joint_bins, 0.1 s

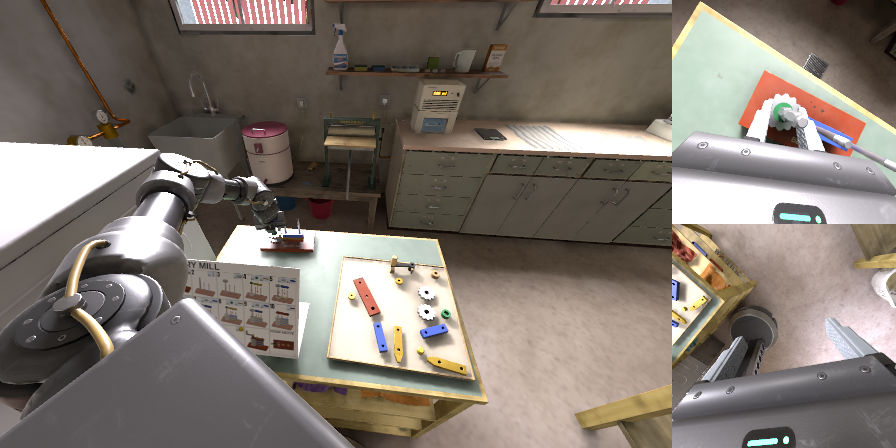R joints -27 134 18 109 -61 31 135, 450 -468 1202, 0 0 -100, 0 -100 0, 110. L joints 82 60 -122 67 -38 -14 -30, 554 672 886, 31 35 -88, 74 -67 0, 33. Torso joints 843. Base. Head 35 41. Camera 119 49 1547, 61 43 -66, 57 -82 0

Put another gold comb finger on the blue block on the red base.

127 128 128 128 128 127 128 255 139 132 127 135 119 127 128 77 129 128 128 128 128 128
